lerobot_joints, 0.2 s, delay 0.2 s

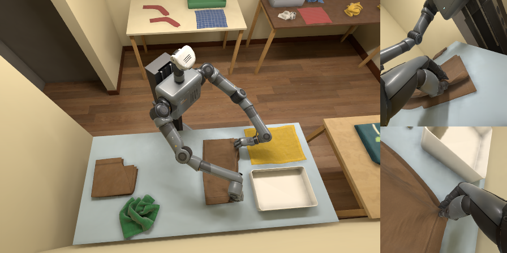R joints 57 28 -40 48 54 -73 -15, 707 -241 40, -28 -28 -92, 77 51 -39, 0, tips 15 40 125, 24 52 125, 6 51 126, -13 48 121. L joints 58 27 -52 44 124 -102 -105, 530 87 38, -32 -33 -89, 56 69 -46, 0, tips 18 -44 121, 25 -59 125, 6 -57 124, -13 -52 122. Torso joints 658. Base. Camera 606 -540 1329, -31 35 -88, 76 65 0
{"right_j1.pos": 57.1, "right_j2.pos": 27.8, "right_j3.pos": -40.1, "right_j4.pos": 48.1, "right_j5.pos": 53.9, "right_j6.pos": -73.2, "right_j7.pos": -14.7, "right_grip.pos": 0, "right_thumb_x.pos": 15.2, "right_thumb_y.pos": 39.5, "right_thumb_z.pos": 124.7, "right_index_x.pos": 23.9, "right_index_y.pos": 51.7, "right_index_z.pos": 125.3, "right_middle_x.pos": 5.6, "right_middle_y.pos": 51.3, "right_middle_z.pos": 125.6, "right_ring_x.pos": -12.6, "right_ring_y.pos": 47.6, "right_ring_z.pos": 121.2, "left_j1.pos": 58.4, "left_j2.pos": 27.2, "left_j3.pos": -52.2, "left_j4.pos": 44.1, "left_j5.pos": 123.9, "left_j6.pos": -101.6, "left_j7.pos": -105.0, "left_grip.pos": 0, "left_thumb_x.pos": 17.7, "left_thumb_y.pos": -44.0, "left_thumb_z.pos": 120.8, "left_index_x.pos": 24.6, "left_index_y.pos": -59.2, "left_index_z.pos": 125.0, "left_middle_x.pos": 5.6, "left_middle_y.pos": -57.0, "left_middle_z.pos": 123.9, "left_ring_x.pos": -13.0, "left_ring_y.pos": -52.5, "left_ring_z.pos": 121.5, "t1.pos": 657.9, "forward.pos": 0.0, "left.pos": 0.0, "turn_left.pos": 0.0}

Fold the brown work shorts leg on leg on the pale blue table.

{"right_j1.pos": 58.4, "right_j2.pos": 25.9, "right_j3.pos": -41.2, "right_j4.pos": 44.4, "right_j5.pos": 53.3, "right_j6.pos": -71.9, "right_j7.pos": -14.3, "right_grip.pos": 0, "right_thumb_x.pos": 21.9, "right_thumb_y.pos": 77.6, "right_thumb_z.pos": 105.3, "right_index_x.pos": 22.0, "right_index_y.pos": 28.1, "right_index_z.pos": 113.7, "right_middle_x.pos": 5.6, "right_middle_y.pos": 39.5, "right_middle_z.pos": 119.0, "right_ring_x.pos": -13.1, "right_ring_y.pos": 48.0, "right_ring_z.pos": 120.4, "left_j1.pos": 60.2, "left_j2.pos": 24.0, "left_j3.pos": -51.8, "left_j4.pos": 36.1, "left_j5.pos": 122.1, "left_j6.pos": -103.9, "left_j7.pos": -108.2, "left_grip.pos": 0, "left_thumb_x.pos": 20.8, "left_thumb_y.pos": -67.4, "left_thumb_z.pos": 108.5, "left_index_x.pos": 22.6, "left_index_y.pos": -38.4, "left_index_z.pos": 116.1, "left_middle_x.pos": 5.6, "left_middle_y.pos": -48.2, "left_middle_z.pos": 119.8, "left_ring_x.pos": -13.1, "left_ring_y.pos": -51.9, "left_ring_z.pos": 121.3, "t1.pos": 657.9, "forward.pos": 0.0, "left.pos": 0.0, "turn_left.pos": 0.0}
